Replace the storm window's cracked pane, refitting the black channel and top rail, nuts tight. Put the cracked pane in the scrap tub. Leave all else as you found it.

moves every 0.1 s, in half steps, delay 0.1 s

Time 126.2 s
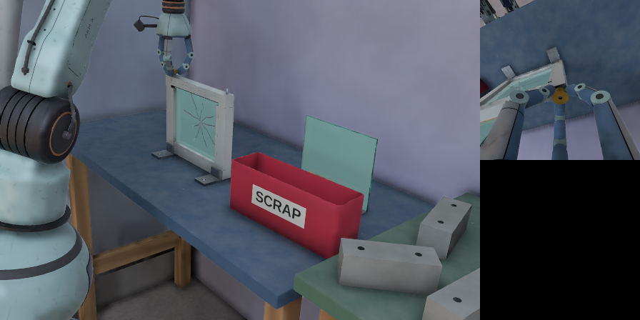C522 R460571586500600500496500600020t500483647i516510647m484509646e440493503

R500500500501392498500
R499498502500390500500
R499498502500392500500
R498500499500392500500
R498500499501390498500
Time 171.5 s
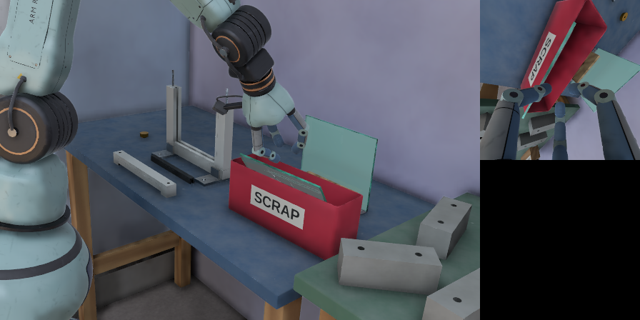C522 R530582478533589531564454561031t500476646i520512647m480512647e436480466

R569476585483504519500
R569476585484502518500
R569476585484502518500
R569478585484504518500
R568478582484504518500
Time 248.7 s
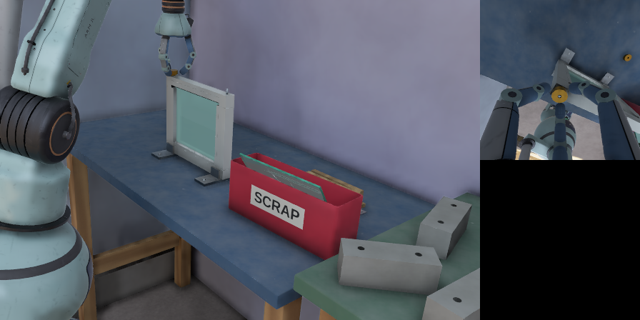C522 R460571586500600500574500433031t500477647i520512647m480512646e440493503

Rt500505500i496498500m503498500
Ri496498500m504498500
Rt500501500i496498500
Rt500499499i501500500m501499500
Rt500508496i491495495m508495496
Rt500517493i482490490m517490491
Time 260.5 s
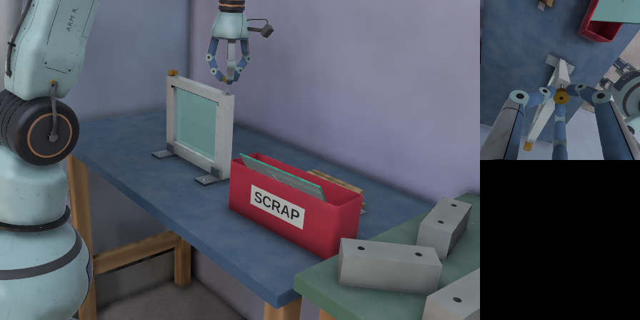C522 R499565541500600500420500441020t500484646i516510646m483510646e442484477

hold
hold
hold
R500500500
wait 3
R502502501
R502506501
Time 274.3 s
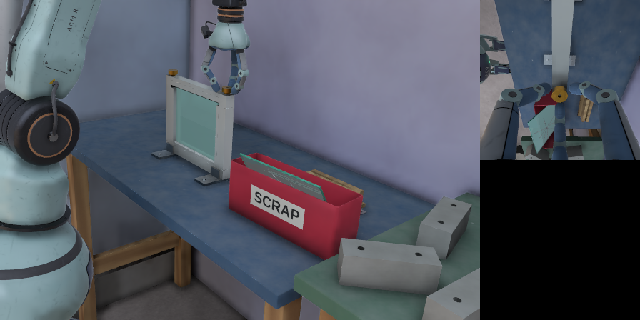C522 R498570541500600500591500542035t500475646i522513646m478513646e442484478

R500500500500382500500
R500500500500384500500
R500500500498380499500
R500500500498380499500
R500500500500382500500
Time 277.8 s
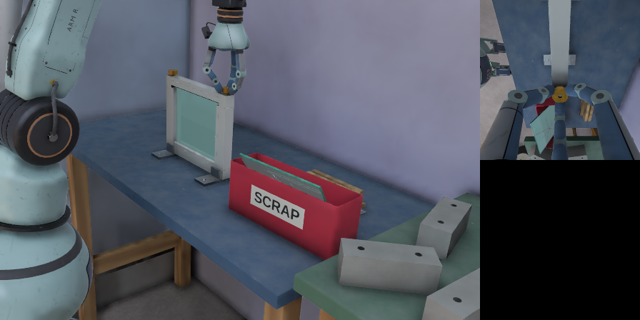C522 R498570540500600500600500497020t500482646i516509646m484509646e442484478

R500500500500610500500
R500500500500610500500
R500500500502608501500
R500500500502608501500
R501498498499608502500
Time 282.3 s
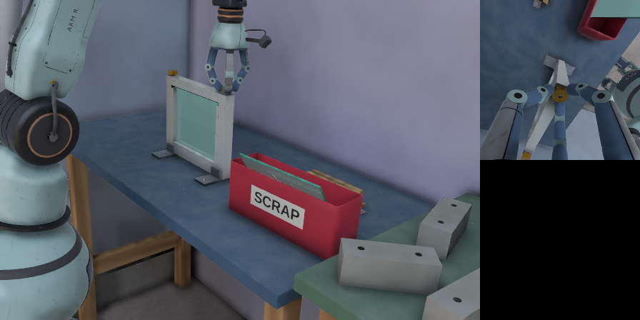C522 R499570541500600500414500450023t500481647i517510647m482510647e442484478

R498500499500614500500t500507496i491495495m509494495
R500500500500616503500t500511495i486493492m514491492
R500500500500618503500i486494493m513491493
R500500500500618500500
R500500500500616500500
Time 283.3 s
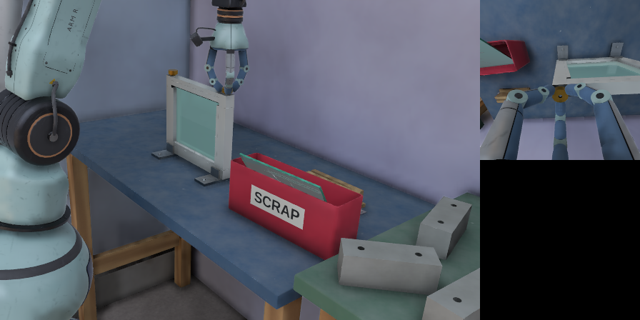C522 R498570540500600500510500599021t500482646i517509646m484510646e442484478

R502500501499616502500
R500500500502620501500
R500498500503616500500
R500498500500618500500
R500500500499618502500
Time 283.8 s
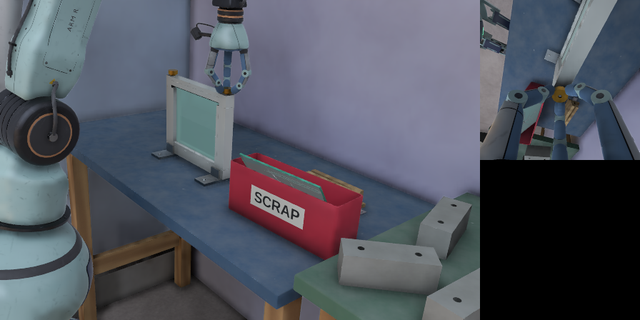C522 R498570541500600500594500535021t500482646i516509646m484509646e442484478

R500500500500618500500
R501498498500618500500
R501498498500618500500
R500500500500618500500
R500500500500618500500
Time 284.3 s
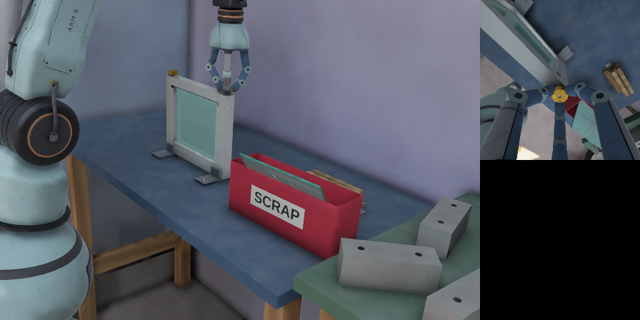C522 R498571541500600500572500431021t500482646i516509646m484509646e442484478

R500498500500618500500
R500498500500618500500
R500500500500616500500
R500500500500610500500
R500498500500570500500
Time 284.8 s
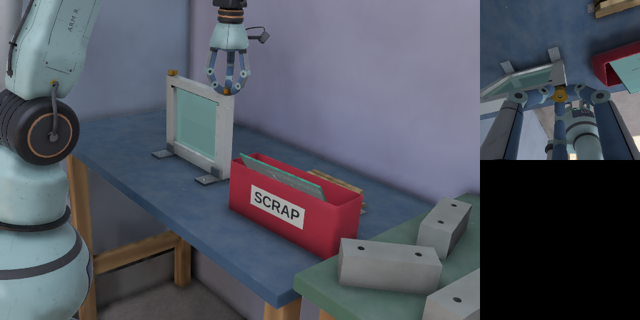C522 R499571541500600500470500405021t500482646i516509646m484509646e442484478

R500498500500524500500
hold
hold
R500500500500498500500t500505498i493498497m506495497
R498498499500488500500t500501500i499500500m501500500
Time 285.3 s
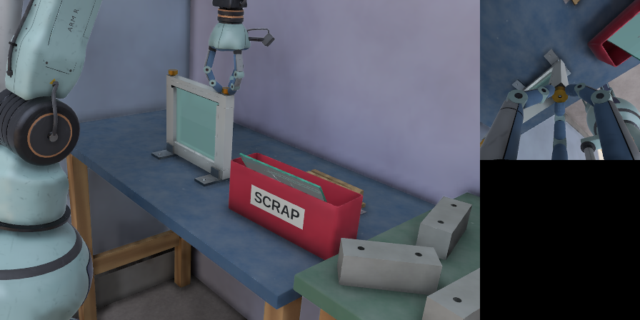C522 R499571541500600500452500412021t500482646i516509646m483509646e442484478

R498498499500446500500t500498500i502501500m498501500
R500500500500404500500t500496500i504502500m497502500
R500500500500386500500t500496499m497502499
R500500500501384498500
R500500500501382498500t500497500i502501500m498501500
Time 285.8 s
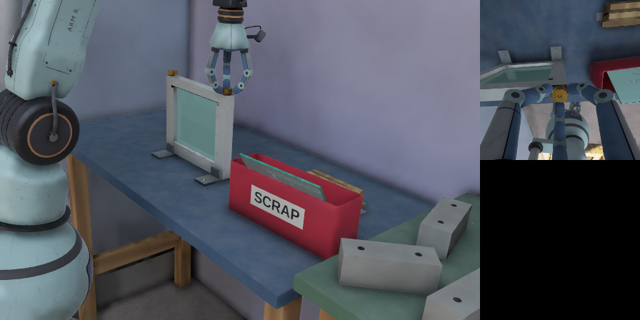C522 R499570541500600500532500405030t500477646i520511646m480511646e442484478

R498500499498384499500
R500500500498384499500i501501501m499501501
R500500500500382500500i501501500
R500500500500384500500
R500500500500382500500
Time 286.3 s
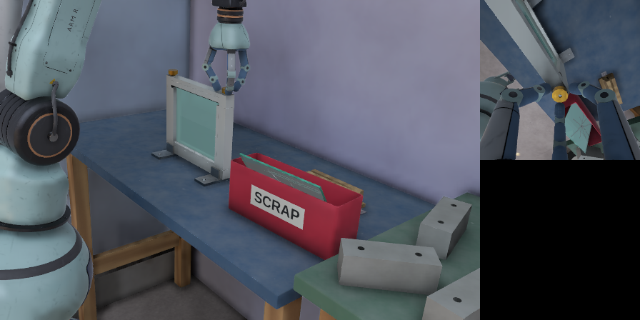C522 R498570540500600500599500488033t500475646i521512646m478512647e442484478

R500500500500382500500
R500500500500382500500
R500500500500384500500
R500500500498382499500
R500500500500382497500
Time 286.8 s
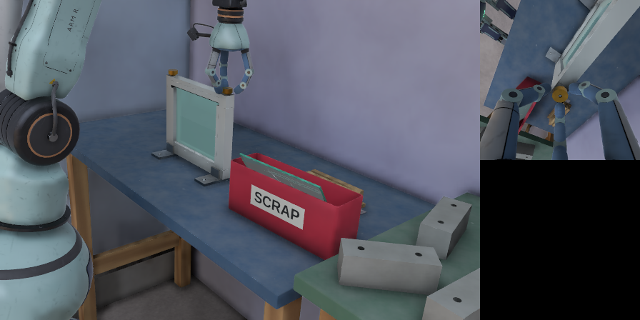C522 R498570540500600500555500584034t500475646i522512646m478512647e442484478

R500500500500382500500
R500500500500384500500
R500500500500382500500
R500500500498384499500
R500500500498382499500
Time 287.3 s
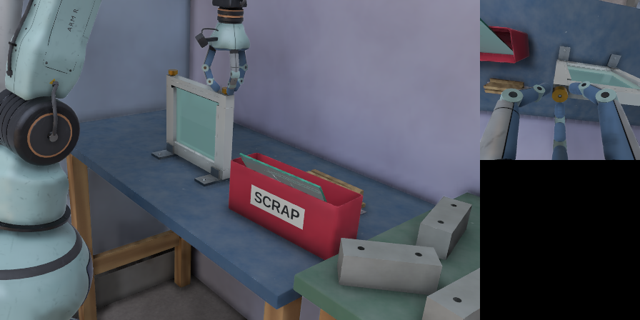C522 R498570540500600500448500586034t500475646i522512646m478512647e442484478

R500500500500382500500
R500500500500382500500
R500500500501382498500
R500500500501382498500t500505500i496498500m504498500
R500500500500382500500
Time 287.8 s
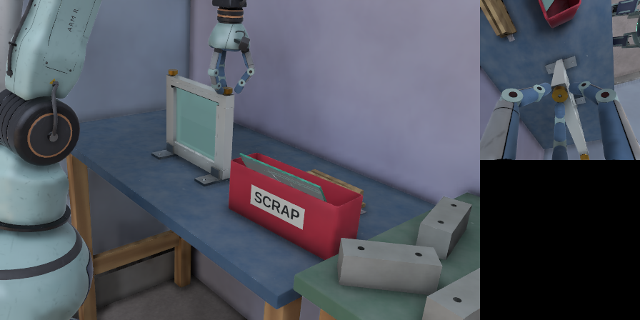C522 R498570540500600500400500490033t500476646i521512646m479512647e442484478

R500500500500392500500m505498500
R500500500500434500500t500505500i496498500m505498500
R500500500500476500500t500505500i496498500m504497500
Rt500499500m501500500
Rt500502499i498499499m504498498
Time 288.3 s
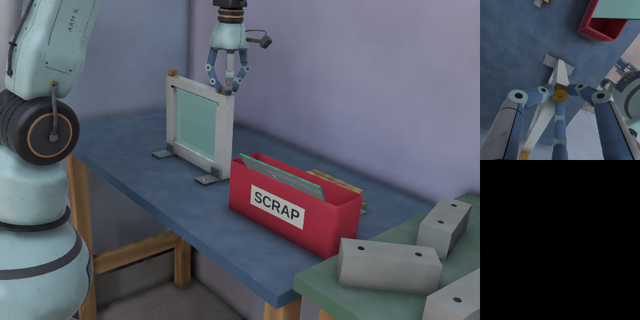C522 R498570541500600500419500442023t500481647i517510647m483510647e442484478

R500500500500508500500t500507496i493496496m509495495
R501500498500542500500t500511495i489493494m513493493
R503500500500582500500t500509497i491495496m510494495
R501500498500598500500t500508497
R502500497500602500500t500508497i490495495m511492494
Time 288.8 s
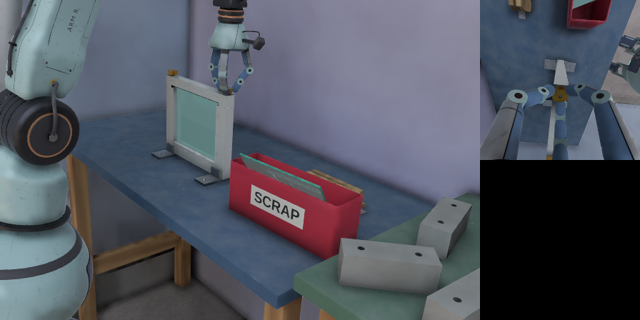C522 R499570540500600500401500489021t500482646i516509646m484510646e442484478

R500500497500602500500t500509496i488493494m513491493
R500500497500604500500t500510495i487492493m514490492
R500500497499602502500
R500498497499602502500
R500498497500604500500
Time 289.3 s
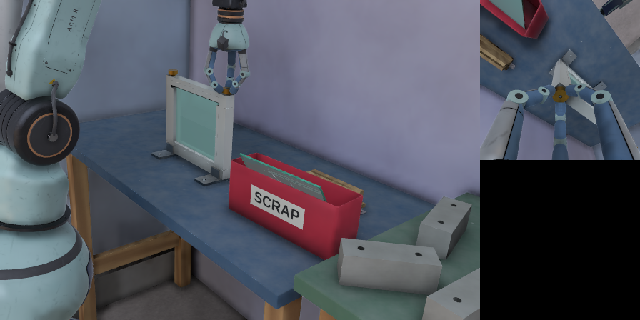C522 R499571540500600500435500576020t500483646i516510646m484510646e442484478

R500500497500602500500
R498500499500602500500
R498498499500604500500
R498498499502602501500
R498498499502602501500
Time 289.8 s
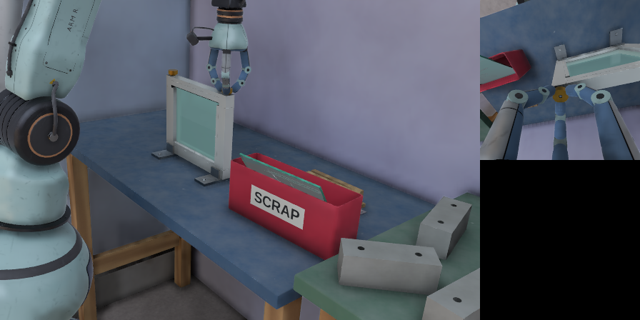C522 R498571540501600500527500596020t500483646i516509646m484510646e442484477

R498498499499602502500
R498498499499602502500
R498498499502600501500
R498498499502600501500
R500498500500604500500
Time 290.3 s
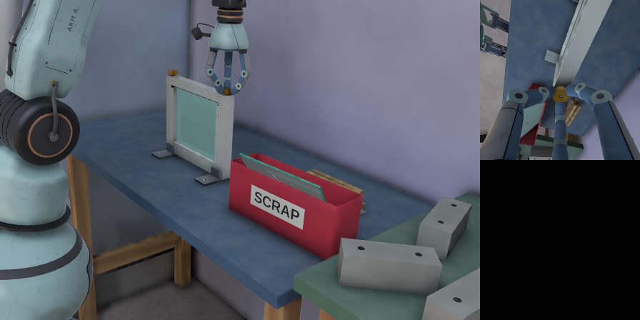C522 R498571540500600500594500533020t500483646i516509646m484510646e442484478

R499498502500604500500
R499498502500602500500i486494493m513490493
R500498500500602500500
R500498500502604501500
R500498500502604501500
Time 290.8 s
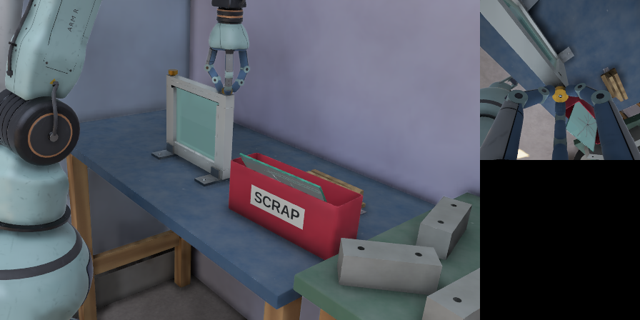C522 R498571541500600500579500439020t500483646i516510646m484510646e442484478

R502498501500602500500
R502498501500602500500
R502498501500604500500
R502498501500602500500
R503498500500602500500
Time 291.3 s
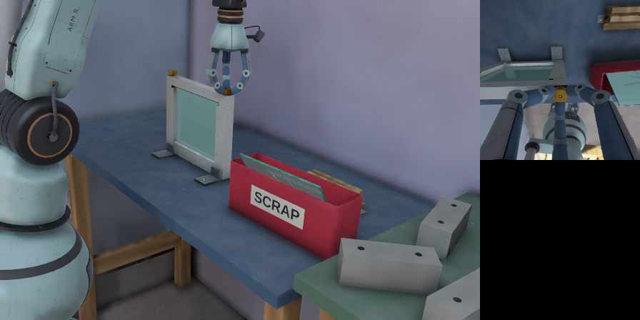C522 R498571541500600500495500400020t500483646i516510646m484510647e442484478

R501498498502596501500
R501498498500558500500
R500498500500520500500
hold
hold
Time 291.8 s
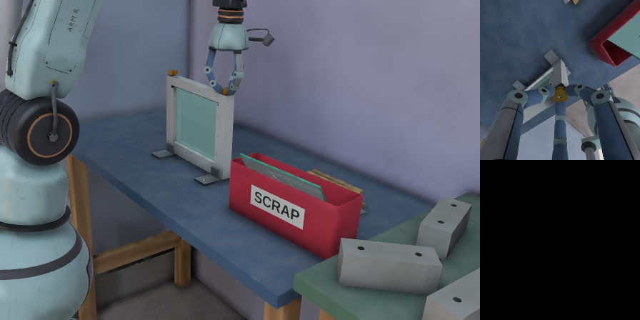C522 R499571541500600500451500413020t500482646i516509646m484510647e442484478

R500498500500496500500t500507497i490495495m510492494
R500498500500486500500t500502499i497498498m504497498
R500498500500448500500t500499500i501501500m499501500
R500498500500406500500t500497500i503501500m497502500
R500500500500386500500t500495500i505502500m496503500
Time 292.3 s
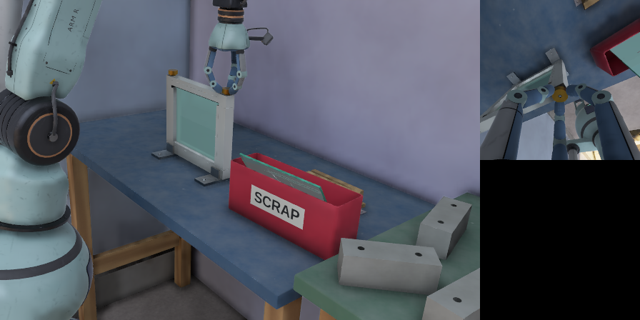C522 R499570541500600500487500401024t500480646i517511646m482510647e442484478

R500500500501382498500t500494500i506502500m496504500
R500500500501382498500i504502500m497502500
R498500499498384499500t500498500
R500500500498382499500
R500500500500382500500
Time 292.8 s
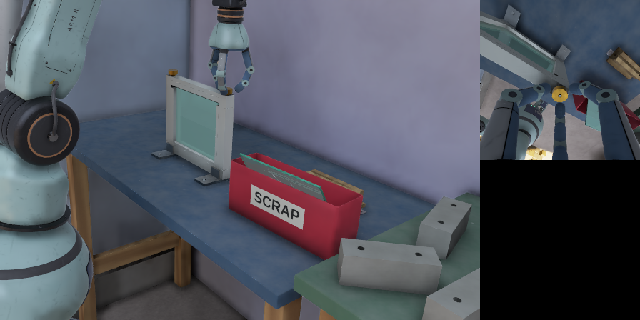C522 R498570541500600500584500446035t500475646i522513646m478513647e442484478

R501500498500384500500
R501500498500384500500
R500500500500384500500
R500500500500382500500
R500500500500382500500
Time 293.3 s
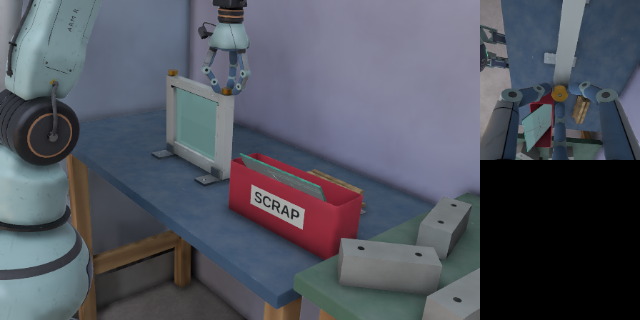C522 R499570540500600500586500552035t500475646i522513646m478513647e442484478

R500500500500382500500
R500500500501382498500
R500500500501382498500
R500500500498382499500
R500500500498384499500
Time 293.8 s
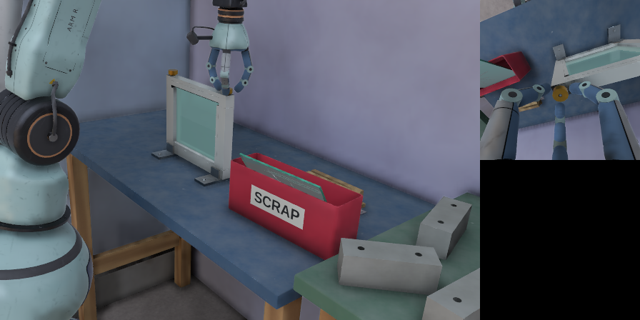C522 R499570540500600500491500600035t500475646i522513646m478513647e442484478

R499500502500382500500
R500500500500382500500
R500500500501380498500
R500500500501384498500
R500500500498382499500
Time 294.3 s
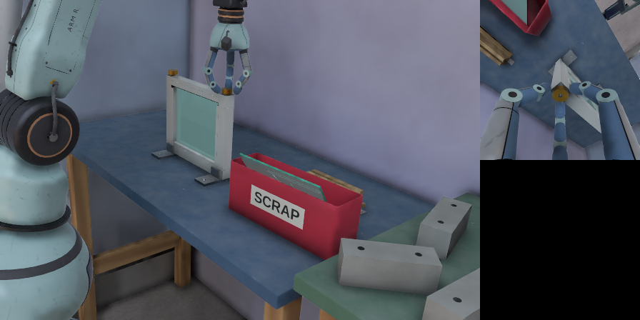C522 R499570540500600500406500535035t500475646i522513646m478513647e442484478

R500500500498384499500t500505500i497498500m505497499
R500500500500384500500
R500500500501392498500m505497500
R500500500501434498500t500505500i497498500m504498500
R500500500500476500500i497498500m499500500
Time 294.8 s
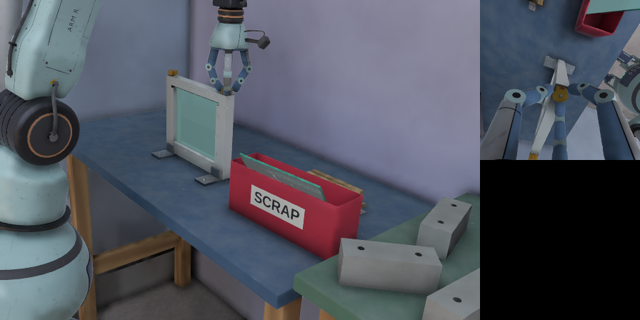C522 R499570541500600500417500444026t500480646i519511646m482510647e442484478

Rt500505500i497498500m499501500
Rt500499500i497498501
Rt500502499i498499499m504499499
Rt500506497i494496497m509495497
R498502499t500508497i494496496m509495496
Rt500508497i493496496m509495496
Rt500508496i492496496
Rt500509496i491495496m510494496
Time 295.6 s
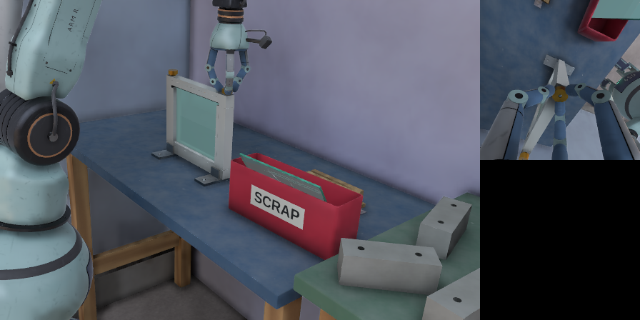C522 R499571541500600500418500442021t500482646i516509646m484509646e442484478

Rt500510495i490494495m511493494
Rt500511495i489493494m512492494
R500502500500524500500
R500502500500564500500
R500500500500592500500i488494494
R500500500500600500500
R498500499499604502500
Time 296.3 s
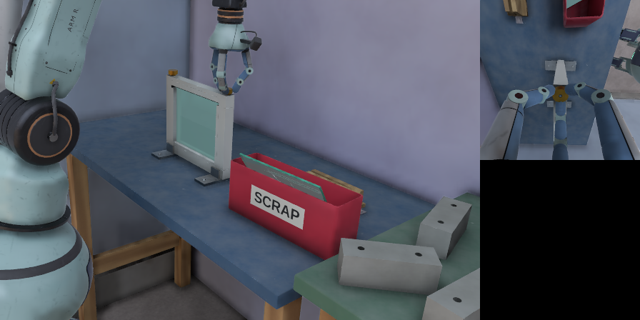C522 R499571541501600500400501499021t500482646i518507646m485511646e442484478

R500500497500604503500i486496494m509489494
R498502499500602500500i485499494
R498500499500602500500i484501494m507486494
R498500499500588500500
R500500500500496500500i483503494m505483494
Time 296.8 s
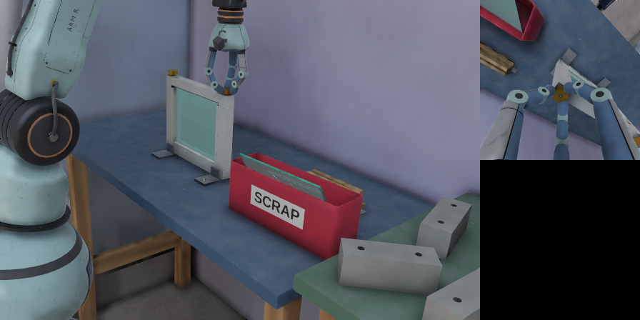C522 R499571540501600500439501579020t500483646i519504645m488514646e442484478

hold
Ri483504494m505482494
hold
hold
R500500500500518500500
R500500500500534500500t501516492i477499490m512479489
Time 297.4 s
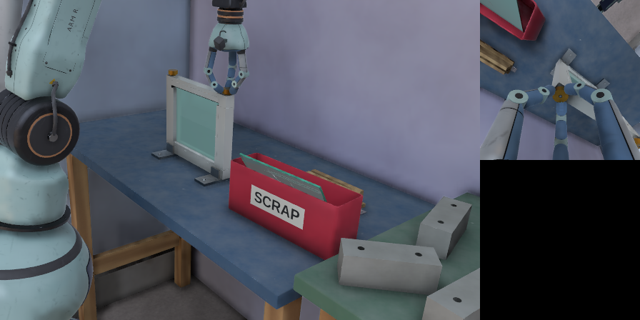C522 R499571540501600500428500569020t500483646i517506645m485512646e442484478

R500500500500540500500t501519490i474498487m515477486
R499500502500540500500t501519490m515476485
R499500502500542500500t501519490i473498486
R500500500500540500500t501519491i473499487m514475486
R500500500502530501500t501519490i472500487
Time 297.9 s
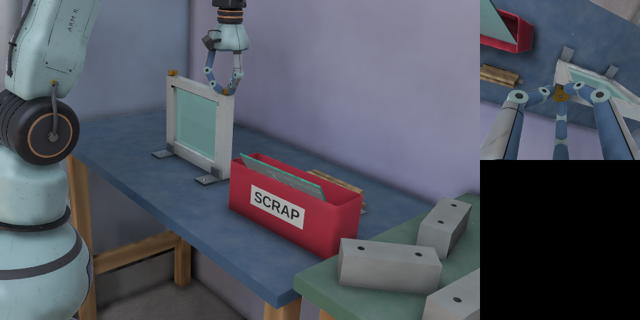C522 R499571540501600500457501590019t500483646i517505645m487512645e442484478

R500500503502520501500t501519490i472502487m513472486
R502500501500516500500
R503500502500516500500t501519490i473505488m513471485
R503500502500516500500t501519490i473506488
R503500502500514500500t501519490
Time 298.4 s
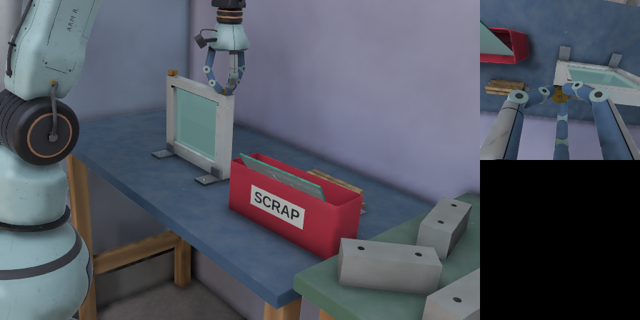C522 R498571540500600500473500596019t500483646i516503645m486513646e442484478

R502500501500498500500t501519490
Rt501519490
Rt501519490
Rt501519490i473506488
Rt502519490
Rt501516492i478504491m513477488
Rt500506497i491502497m505490496
Rt500499500i501500500m499500500
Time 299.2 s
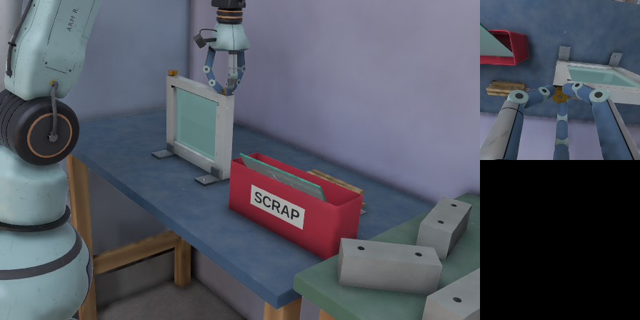C522 R498571540501600500472500596019t500483646i516503645m486513646e442484478

Rt500497500i502502500m497501500
Rt500497500i502503500m496500500
Ri500503500
R500500500t500495500i502504500m496501500
R500492500t500494500i505508501m494501501
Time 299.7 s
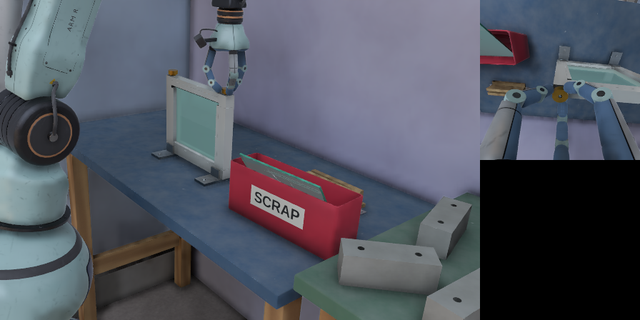C522 R498571540501600500473500596026t500479646i520505645m483514646e442484478

R500480500t500494500i505509501m494500500
R496468502i503506501
R491462508i501503501m497499500
R479472524
R464490543
